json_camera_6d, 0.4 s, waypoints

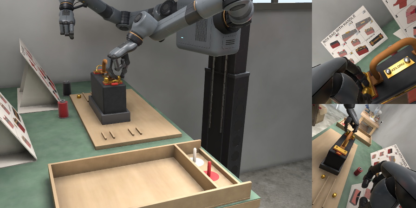R -402 -306 1619, -1 95 33, 12 32 -94, 9, tips 17 29 107, 25 64 109, 6 44 75, -13 40 67. L -145 -112 1329, -1 95 32, 89 -14 43, 14, tips 17 -32 123, 25 -64 124, 6 -62 124, -13 -42 56. Base. Camera 519, 1 -95 -32
{"right": {"position": [-0.402, -0.306, 1.619], "rotation": [0.993, -0.028, 0.116, 0.119, 0.325, -0.938], "gripper": 0.009, "thumb": [0.017, 0.029, 0.107], "index": [0.025, 0.064, 0.109], "middle": [0.006, 0.044, 0.075], "ring": [-0.013, 0.040, 0.067]}, "left": {"position": [-0.145, -0.112, 1.329], "rotation": [-0.457, -0.293, 0.840, 0.890, -0.141, 0.434], "gripper": 0.014, "thumb": [0.017, -0.032, 0.123], "index": [0.025, -0.064, 0.124], "middle": [0.006, -0.062, 0.124], "ring": [-0.013, -0.042, 0.056]}, "base": [0.000, 0.000, 0.000]}

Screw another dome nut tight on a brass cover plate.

{"right": {"position": [-0.403, -0.306, 1.621], "rotation": [0.993, -0.030, 0.116, 0.119, 0.323, -0.939], "gripper": 0.009, "thumb": [0.017, 0.028, 0.108], "index": [0.025, 0.064, 0.109], "middle": [0.006, 0.044, 0.075], "ring": [-0.013, 0.040, 0.067]}, "left": {"position": [-0.147, -0.113, 1.330], "rotation": [-0.987, -0.067, 0.145, 0.159, -0.316, 0.935], "gripper": 0.018, "thumb": [0.017, -0.031, 0.123], "index": [0.025, -0.064, 0.124], "middle": [0.006, -0.065, 0.124], "ring": [-0.013, -0.042, 0.057]}, "base": [0.000, 0.000, 0.000]}
